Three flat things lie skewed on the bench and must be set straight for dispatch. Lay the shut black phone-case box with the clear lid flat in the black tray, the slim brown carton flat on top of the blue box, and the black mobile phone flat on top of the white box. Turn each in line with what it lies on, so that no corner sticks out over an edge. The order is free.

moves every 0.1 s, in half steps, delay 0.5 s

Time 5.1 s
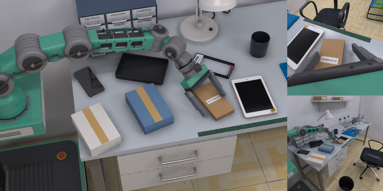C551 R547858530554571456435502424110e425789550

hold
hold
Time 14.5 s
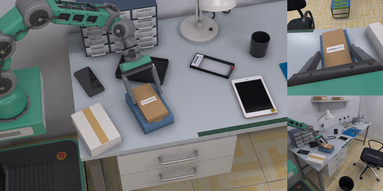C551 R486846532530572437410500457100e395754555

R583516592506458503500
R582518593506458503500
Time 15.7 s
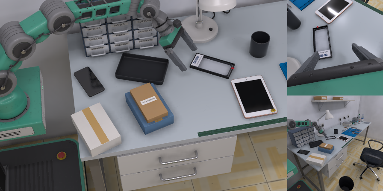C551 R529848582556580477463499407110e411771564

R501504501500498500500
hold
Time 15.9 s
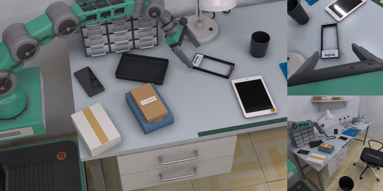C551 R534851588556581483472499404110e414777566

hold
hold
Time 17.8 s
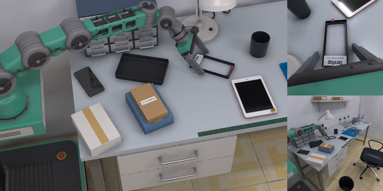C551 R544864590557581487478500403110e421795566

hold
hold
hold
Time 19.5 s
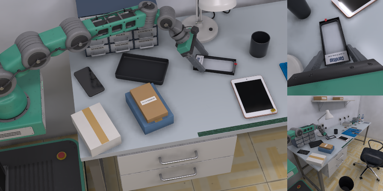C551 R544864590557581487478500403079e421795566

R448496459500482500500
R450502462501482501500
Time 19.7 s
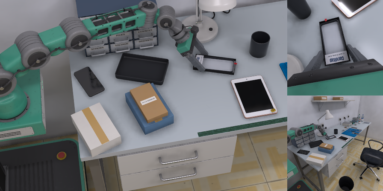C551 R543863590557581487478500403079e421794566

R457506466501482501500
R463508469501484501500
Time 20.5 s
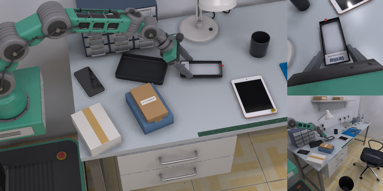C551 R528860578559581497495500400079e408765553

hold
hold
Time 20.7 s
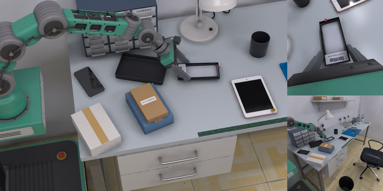C551 R525861576559581499499500400079e407763551

hold
R500500500500500500515
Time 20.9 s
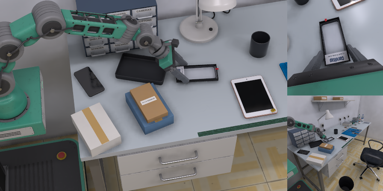C551 R524862575559581501501500400079e406762550

hold
hold
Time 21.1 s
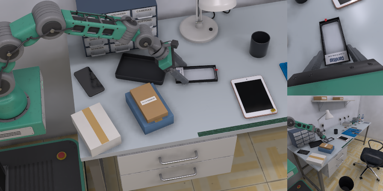C551 R523863574559581501502500400079e406762550

hold
hold
hold
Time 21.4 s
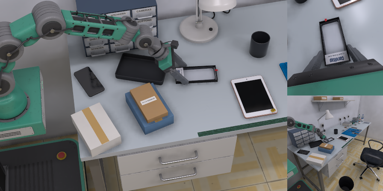C551 R523863574559581501502500400079e406762550

hold
hold
hold
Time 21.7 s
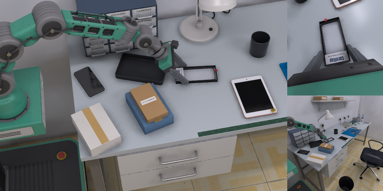C551 R523863574559581501502500400080e406762550

hold
R503500500500500503500
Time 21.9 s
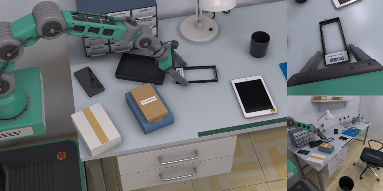C551 R523863574559581501502500400094e406762550

R508500500500500508500
R518498499501500516500
R524498499501500521500
R530498500499500525500
R530502502499500528500
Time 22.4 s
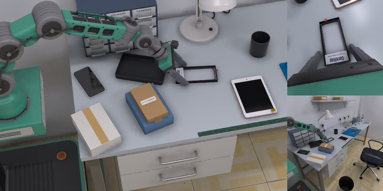C551 R523863574559581501502500400094e406762550

R528504501499500525500
R524504499501500521500
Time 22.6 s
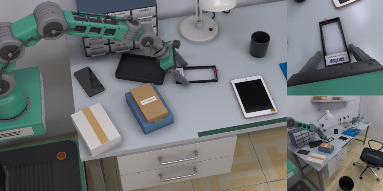C551 R524864574556583501502500400094e407763550

R521502499499500517500
R516504499501498513500
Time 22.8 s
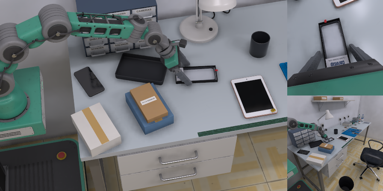C551 R527863574549587501502500400094e411766550

R508506500500498508500
R504502499500500506500
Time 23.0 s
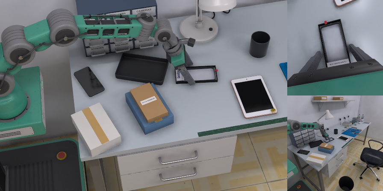C551 R530863575540592500502500400094e416772551

hold
hold
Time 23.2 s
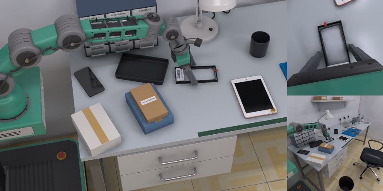C551 R532864575533594500502500400094e421779551

hold
hold
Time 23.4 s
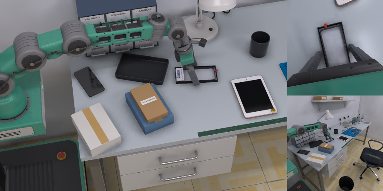C551 R534864574529596501502500400094e424785551

hold
R500500500500500500481
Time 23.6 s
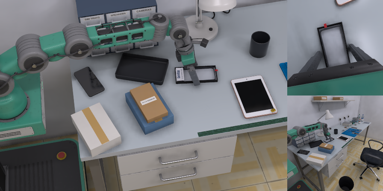C551 R534864575528596500502500400094e425789552

hold
hold
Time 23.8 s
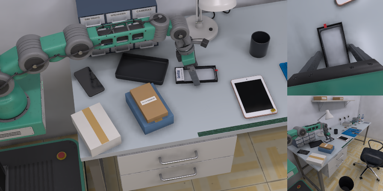C551 R534864574527596500502500400094e426790552

hold
hold
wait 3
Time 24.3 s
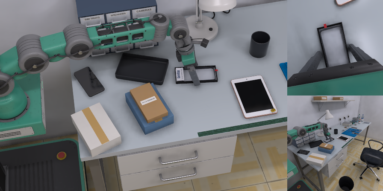C551 R534864574527596500502500400094e426790552

R500496500500500500494
R501490499
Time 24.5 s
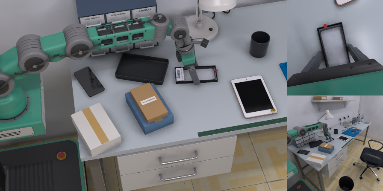C551 R534864574527596500502500400081e426790552

R500478500
R496464501
R480452505500502500500
R457450507500506500500
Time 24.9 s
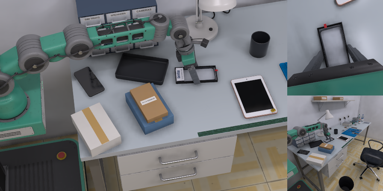C551 R534864574527596500502500400079e426790552

R433456511500510500500
R409468514500514500500
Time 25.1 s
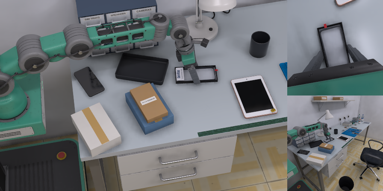C551 R534864574527596500502500400079e426790552

R395480516500516503500
R386490519500516503500
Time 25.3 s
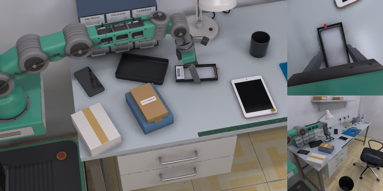C551 R534861574528596500502500400079e425788552

R388498517500514503500
R388504517500514503500
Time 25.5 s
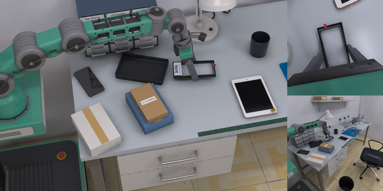C551 R531856575528596500500500400079e422780552

R395506516500514503500
R408508515499514501500
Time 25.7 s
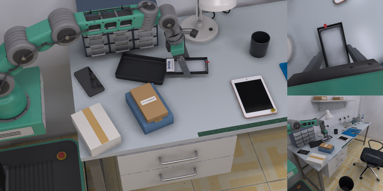C551 R522852577529596499496500400079e415769552

R423508514499512501500
R439508511500510503500
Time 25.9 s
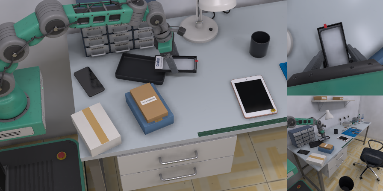C551 R511851578528596498490500400079e407760552

R457510507
R474510505
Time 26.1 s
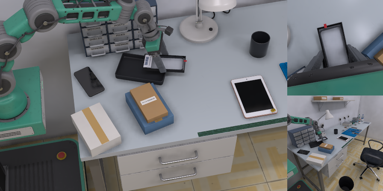C551 R499851580528596496486500401079e399753551

R487508504
hold
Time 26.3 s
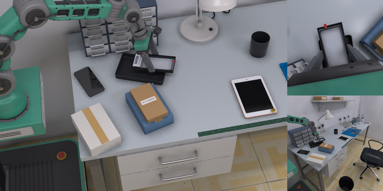C551 R490852581528596495481500402079e393750551

hold
hold
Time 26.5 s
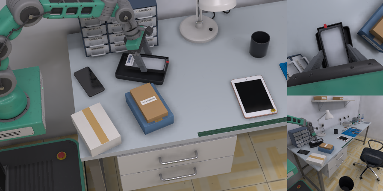C551 R483853583528596494477500403079e389748551

R500508500
R500518500
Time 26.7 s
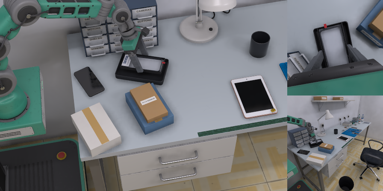C551 R480854583527596494476500403079e388747551

R500528500
R500532500
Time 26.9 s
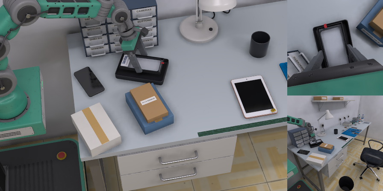C551 R479854583527596494477500403079e387747551

R500530500
R500524500
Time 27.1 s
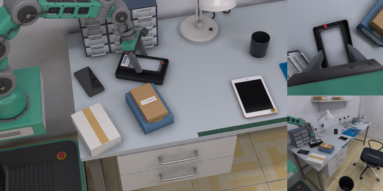C551 R479854583527596494477500403079e388747551

R500516500
R500510500
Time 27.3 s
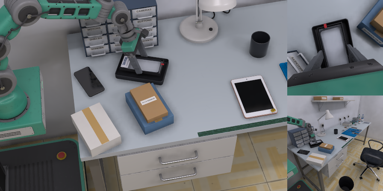C551 R479857583526596493477500403079e388747551

hold
hold
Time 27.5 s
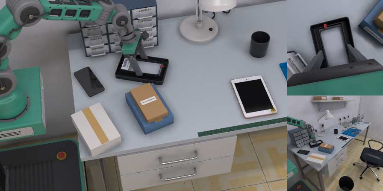C551 R479860583526596494477500403079e389749552

R500500500
hold
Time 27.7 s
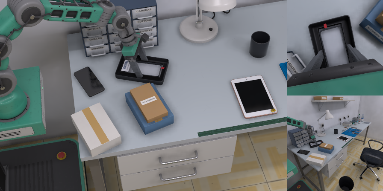C551 R479863583526596494477500403079e390749552

hold
R500500500500502500510
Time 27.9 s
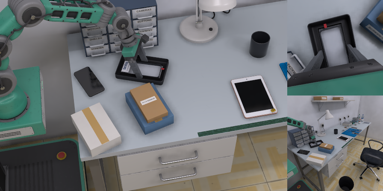C551 R479863583527596494477500403079e390750552

R500500500500502500509e494506497
R500500500500500500500e497504500
Re497502500
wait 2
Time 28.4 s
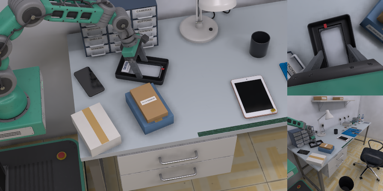C551 R479863583527596493476500403079e390750552

hold
hold
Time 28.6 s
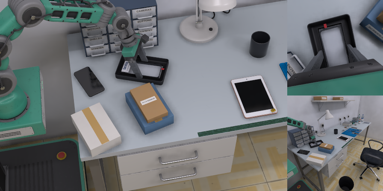C551 R479863583527596493476500403079e390750552

hold
hold
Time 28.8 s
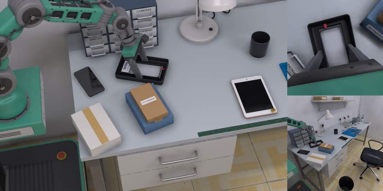C551 R479863583527596493476500403088e390750552

R500492500
R499480499500500500509
R492462497500502500500
R482450495501506501500
R461448490503518506500
R438456484502528511500
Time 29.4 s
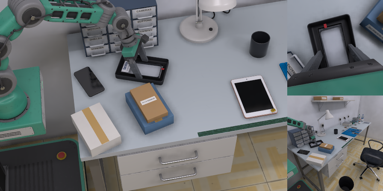C551 R479863583527596493476500403088e390750552

R421468480504534513500
R414482479504536513500
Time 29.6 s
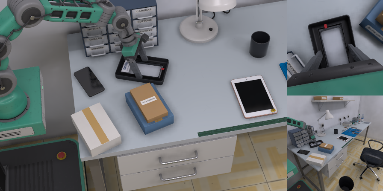C551 R479862583527596493476500403088e390750552

R409494479505536511500
R409500479507536513500
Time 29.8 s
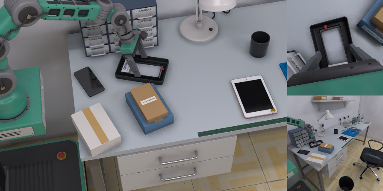C551 R478857583527596493475500403097e387748551

R409504479507538513500
R409508479508538512500
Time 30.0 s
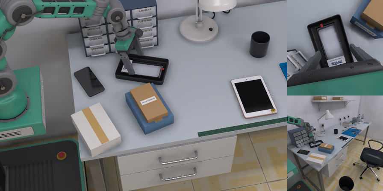C551 R472852581523597492466500406097e383745549

R411510481508536512500
R414512482510534510500
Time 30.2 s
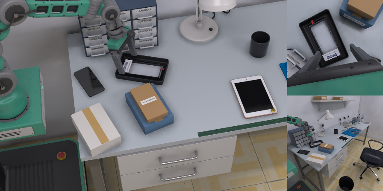C551 R464850579518598491454500411097e378742546

R424514483510530510500
R434516485508528509500
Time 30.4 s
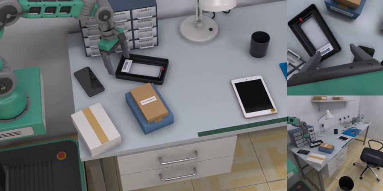C551 R455850577514599492444501417097e373740543

R451518488505522506500
R462520492504516504500
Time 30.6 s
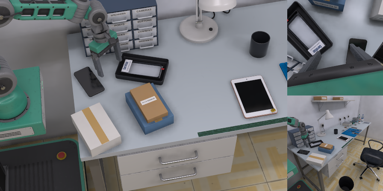C551 R446851575509599493433501426097e368739540

R476516495503510503500
R486514497
